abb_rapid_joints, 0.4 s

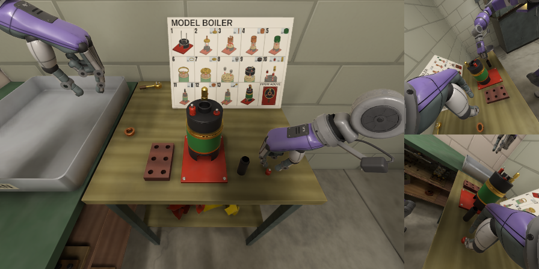R joints 121 75 -101 125 98 -46 -26, 413 -181 43, 0 0 -100, 35 94 0, 7, tips 15 32 124, 15 63 125, 7 44 74, -10 40 66. L joints 106 60 -44 101 110 -92 -31, 472 224 232, -1 0 -100, -26 97 0, 12, tips 15 -28 124, 15 -66 125, 7 -44 74, -10 -40 66. Torso joints 355. Base. Head 0 48. Camera 186 0 413, 67 0 -74, 0 -100 0
T_ROB_R: MoveAbsJ [120.5,74.6,-101.1,124.9,98.4,-45.7,-26.2], vmax, fine, tool0;
T_ROB_R: g_MoveTo 6.7;
T_ROB_R: Set_thumb [15.2,31.5,123.8];
T_ROB_R: Set_index [15.3,62.6,124.9];
T_ROB_R: Set_middle [6.6,44.0,74.4];
T_ROB_R: Set_ring [-9.9,39.8,66.1];
T_ROB_L: MoveAbsJ [106.0,60.4,-44.4,101.5,110.0,-91.8,-30.7], vmax, fine, tool0;
T_ROB_L: g_MoveTo 11.5;
T_ROB_L: Set_thumb [14.9,-28.3,124.2];
T_ROB_L: Set_index [15.3,-65.9,125.4];
T_ROB_L: Set_middle [6.6,-43.7,74.5];
T_ROB_L: Set_ring [-10.0,-40.1,65.6];
Set_torso [355.1];
Set_base [0.0,0.0,0.0];
Set_head [-0.1,48.0];

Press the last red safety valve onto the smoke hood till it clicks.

T_ROB_R: MoveAbsJ [119.0,74.4,-101.6,124.3,97.5,-44.4,-26.8], vmax, fine, tool0;
T_ROB_R: g_MoveTo 6.9;
T_ROB_R: Set_thumb [15.4,31.4,123.8];
T_ROB_R: Set_index [15.2,62.4,124.9];
T_ROB_R: Set_middle [6.5,44.0,74.6];
T_ROB_R: Set_ring [-9.9,39.8,66.2];
T_ROB_L: g_MoveTo 12.0;
T_ROB_L: Set_thumb [15.0,-28.2,124.2];
T_ROB_L: Set_index [15.0,-66.2,125.6];
T_ROB_L: Set_middle [6.5,-43.6,74.5];
T_ROB_L: Set_ring [-10.0,-40.2,65.3];
